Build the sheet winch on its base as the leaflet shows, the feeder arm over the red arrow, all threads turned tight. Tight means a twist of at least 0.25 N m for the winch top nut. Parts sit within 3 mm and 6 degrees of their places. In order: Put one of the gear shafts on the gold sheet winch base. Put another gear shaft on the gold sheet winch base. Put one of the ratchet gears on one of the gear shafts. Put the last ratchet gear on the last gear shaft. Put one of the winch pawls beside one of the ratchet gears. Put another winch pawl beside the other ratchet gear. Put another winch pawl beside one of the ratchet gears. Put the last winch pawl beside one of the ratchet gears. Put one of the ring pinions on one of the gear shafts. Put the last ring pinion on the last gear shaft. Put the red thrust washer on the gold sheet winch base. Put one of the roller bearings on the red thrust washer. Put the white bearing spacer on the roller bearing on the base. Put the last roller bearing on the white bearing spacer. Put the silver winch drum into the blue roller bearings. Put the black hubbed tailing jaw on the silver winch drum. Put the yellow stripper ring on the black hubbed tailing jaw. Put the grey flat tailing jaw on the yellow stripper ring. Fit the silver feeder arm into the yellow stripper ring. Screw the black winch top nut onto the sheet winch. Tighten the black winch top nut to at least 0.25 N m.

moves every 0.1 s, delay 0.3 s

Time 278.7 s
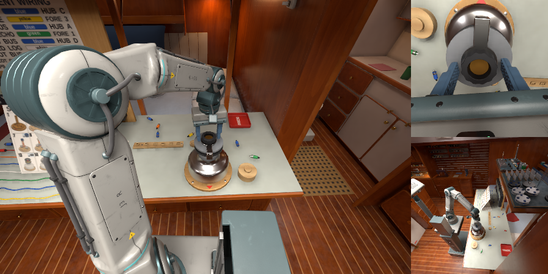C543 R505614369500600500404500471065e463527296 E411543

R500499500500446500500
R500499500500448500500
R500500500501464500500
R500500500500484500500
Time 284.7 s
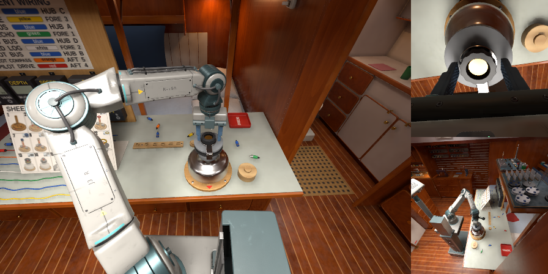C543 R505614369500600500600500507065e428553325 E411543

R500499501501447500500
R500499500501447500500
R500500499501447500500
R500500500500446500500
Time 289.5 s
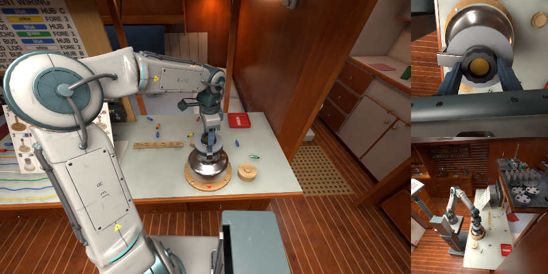C543 R505614369500600500486500599053e449532305 E411543

R500502500499554500500e476523523
R501503499499554500500
R501503499499553500500
R501503499499553501500
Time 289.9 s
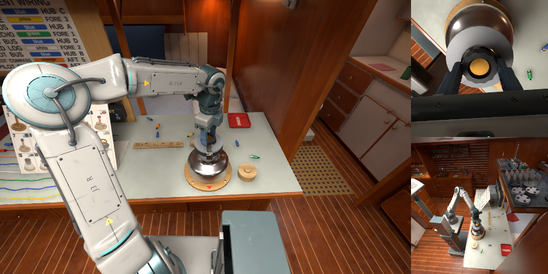C543 R505614369500600501559500581053e439538312 E411543

R501503499499554501500e484529525
R501503499499554500500
R501503499499554500500
R501503499499553501500
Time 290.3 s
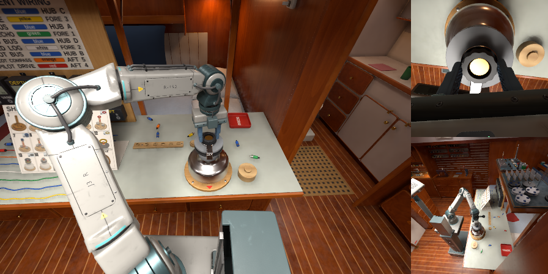C543 R505614369500600501599500517053e431548321 E411543

R501502499499550501500e494527521
R501502499499544500500
R501502499499536500500
R501502499500528500500
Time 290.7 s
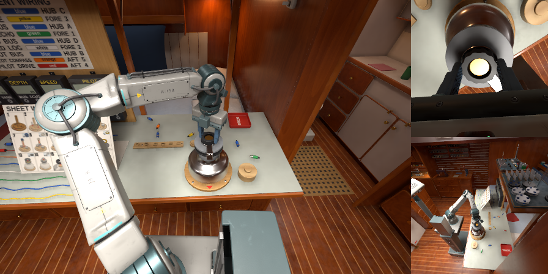C543 R505614369500600500583500444053e426559330 E411543

R502502499500521500500
R502502499499512500490
R502502499499505500490
R501502499500502500490
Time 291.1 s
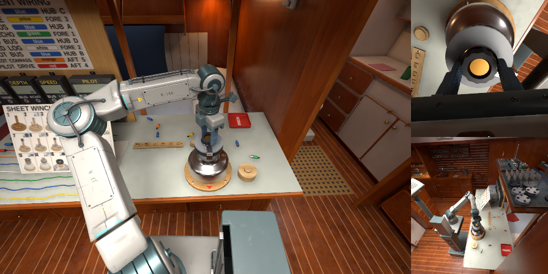C543 R504615369500600501550501413054e424567335 E411543

hold
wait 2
R501502499500501500527
hold
hold
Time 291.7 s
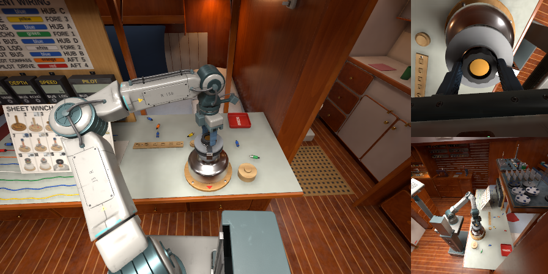C543 R505615369500600500544500410053e424568336 E411543

hold
R501493500
R501476500
R501461500e508489496
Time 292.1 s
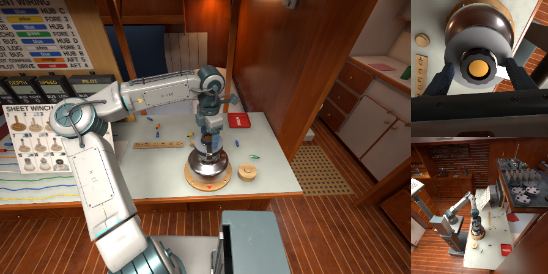C543 R505615369500600500544500410080e424568336 E411543

R500454499e510491499
R500456500e511495503
R500463500e511496504
R500474500e509498503
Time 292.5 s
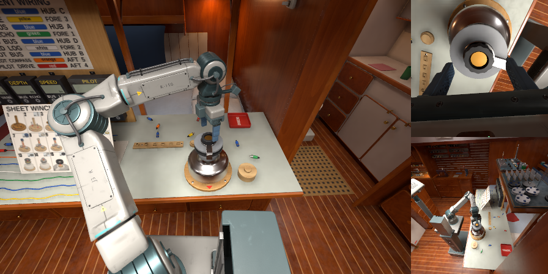C543 R505604369500600500543500410080e425565335 E411543

R500488500
R500497500
hold
hold
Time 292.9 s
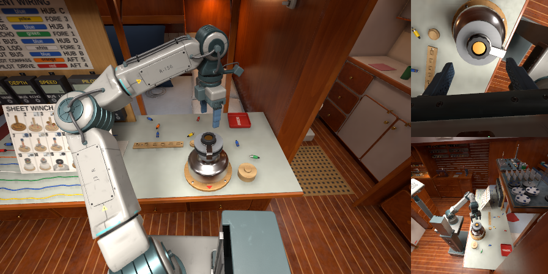C543 R505590369501600500543500410080e429563336 E411543

hold
hold
hold
hold
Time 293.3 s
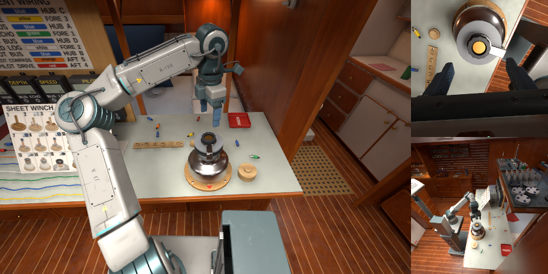C543 R505590369500600500543500410080e430563336 E411543

hold
hold
hold
hold
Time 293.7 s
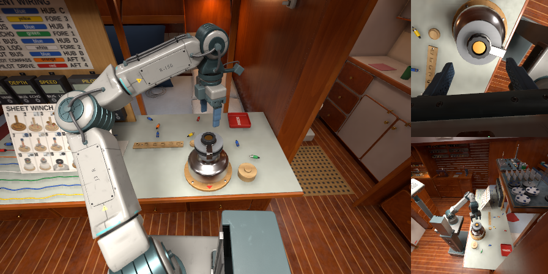C543 R505590369500600500543500410080e430563336 E411543

done
